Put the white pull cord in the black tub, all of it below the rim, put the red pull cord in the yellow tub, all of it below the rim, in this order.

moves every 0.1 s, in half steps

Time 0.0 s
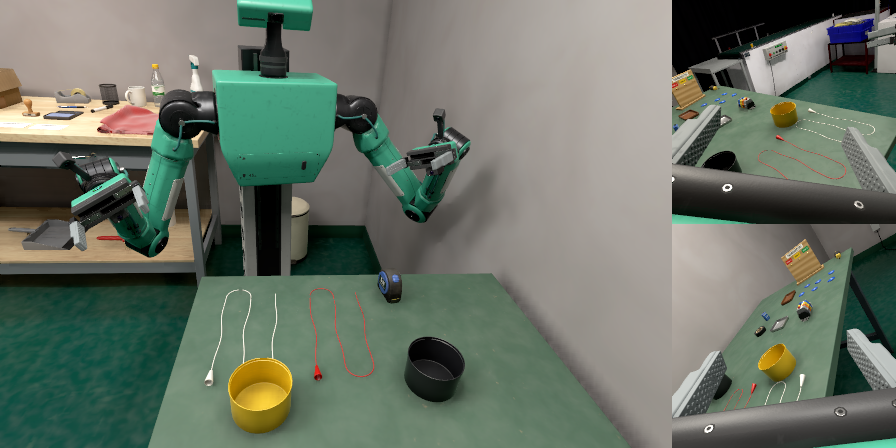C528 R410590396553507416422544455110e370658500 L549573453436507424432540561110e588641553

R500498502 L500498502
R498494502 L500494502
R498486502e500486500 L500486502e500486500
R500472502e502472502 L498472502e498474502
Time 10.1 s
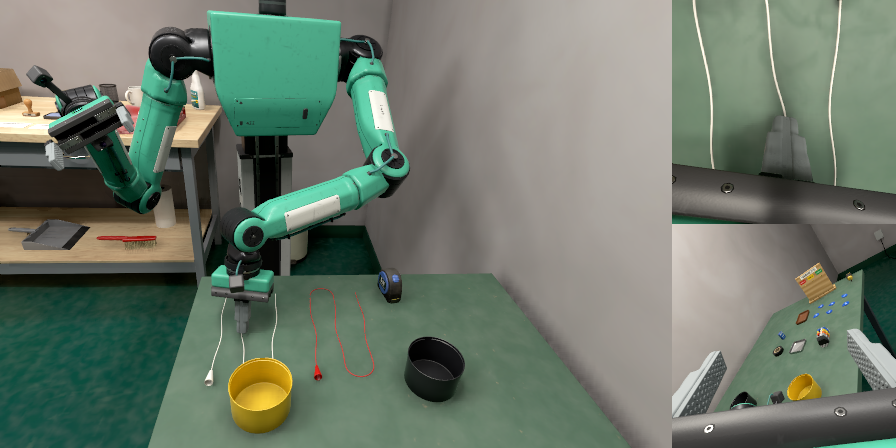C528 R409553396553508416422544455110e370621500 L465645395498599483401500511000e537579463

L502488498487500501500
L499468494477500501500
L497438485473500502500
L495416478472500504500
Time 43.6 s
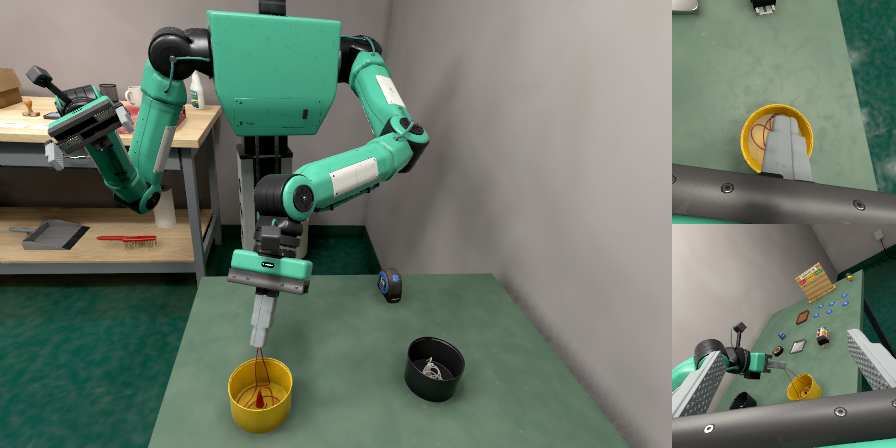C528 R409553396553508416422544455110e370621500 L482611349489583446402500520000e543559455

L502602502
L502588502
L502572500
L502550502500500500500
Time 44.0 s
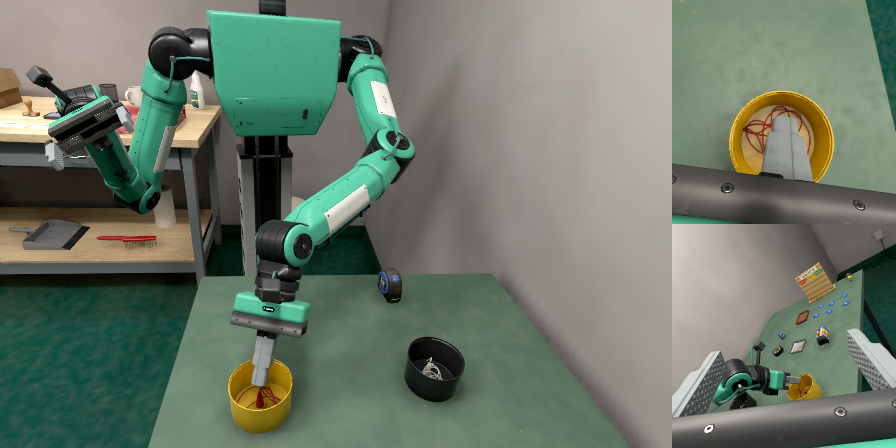C528 R409553396553508416422544455110e370621500 L481629349489584447402500520000e537567457

L502532502
L502514502
hold
L501496504
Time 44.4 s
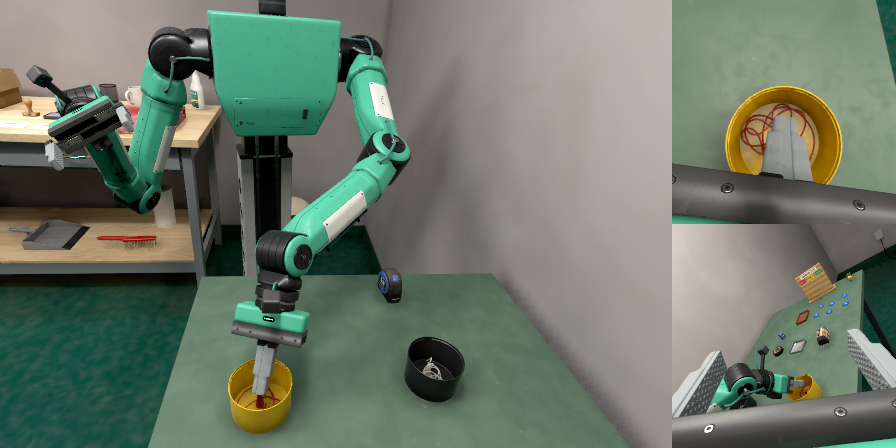C528 R409553396553508416422544455110e370621500 L481632349489584447402500520000e535569457

hold
hold
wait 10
L502498502500500500522
hold
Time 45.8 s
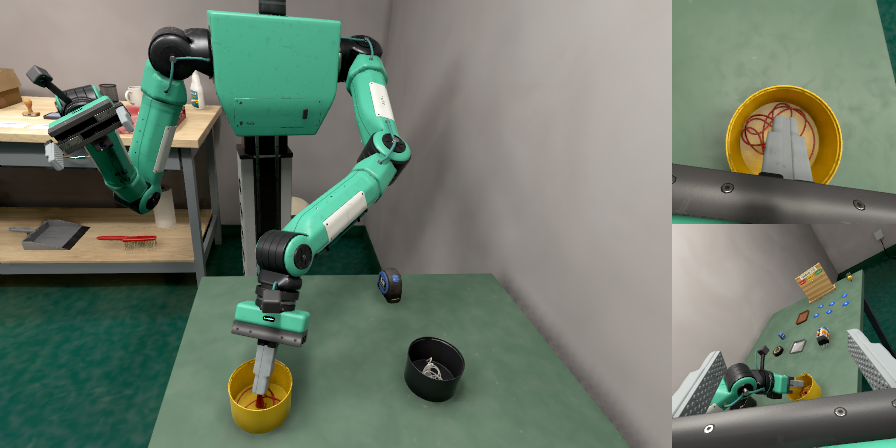C528 R409553396553508416422544455110e370621500 L482632349489584447402500520008e535569457

hold
hold
L502492502
L501480504
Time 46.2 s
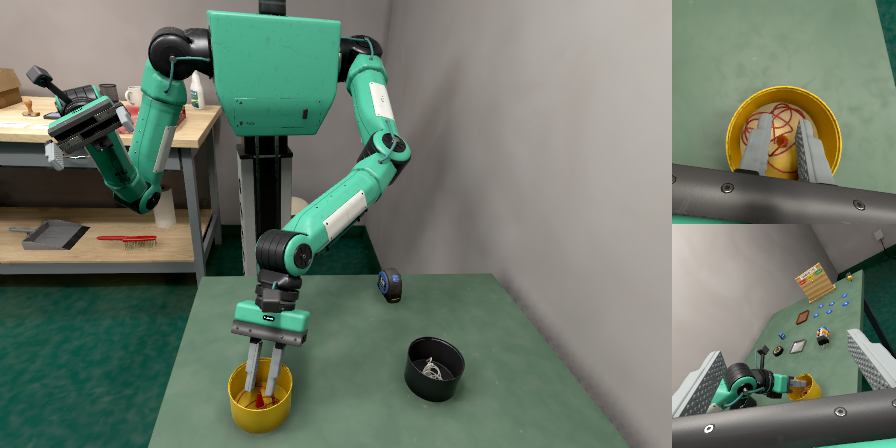C528 R409553396553508416422544455110e370621500 L482631349489584447402500520022e535568457

L501460504
L503440507
L502422509500500500521
L502406509
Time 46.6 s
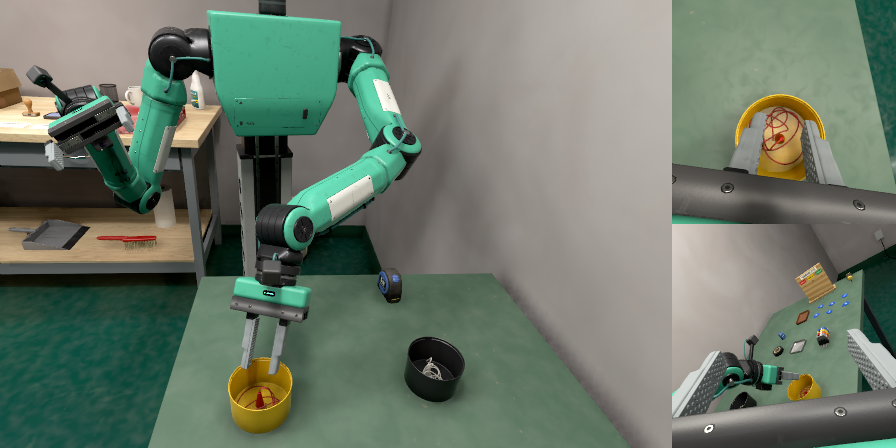C528 R410553396553508416422544455110e370621500 L482618350489584447402500520042e540564456

L500402508500500500527
L503410507
L501426506500500500507
L503448507
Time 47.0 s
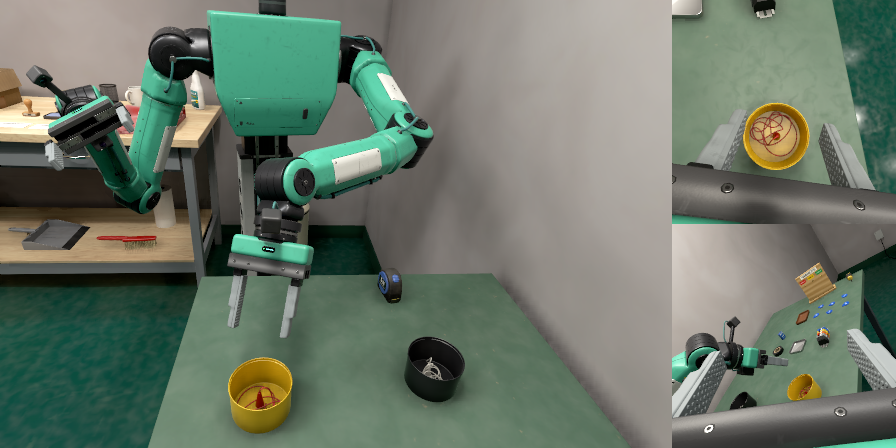C528 R409553396553508416422544455110e370621500 L482601351489584446402500520067e545556454

L503468505
hold
hold
hold
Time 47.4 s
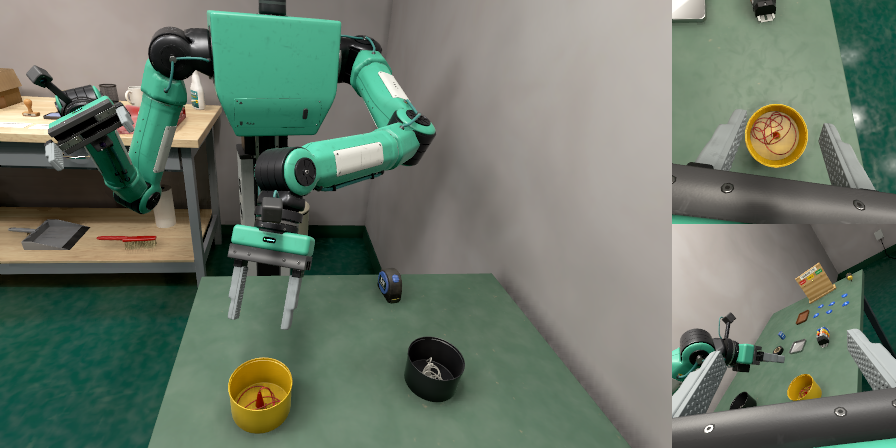C528 R409553396553508416422544455110e370621500 L482599351489584447402500520067e546555454

hold
hold
hold
hold
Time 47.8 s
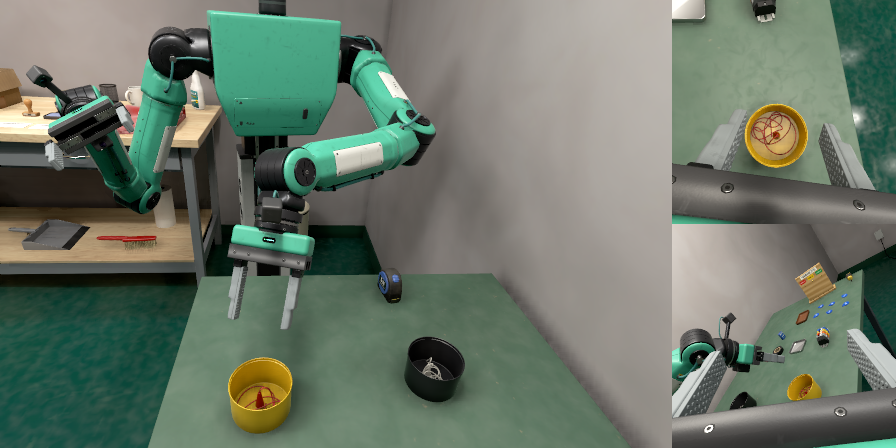C528 R409553396553508416422544455110e370621500 L482599351489584447402500520067e546555454

hold
hold
hold
hold
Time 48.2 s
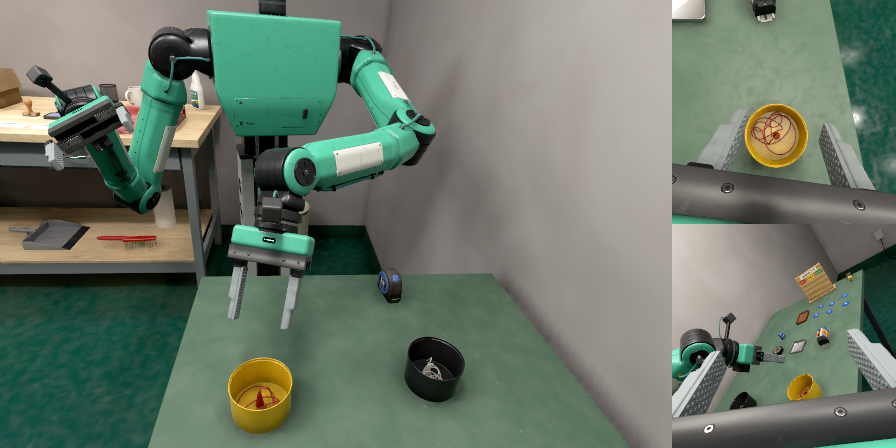C528 R409553396553508416422544455110e370621500 L482599351489584447402500520067e546555454

done
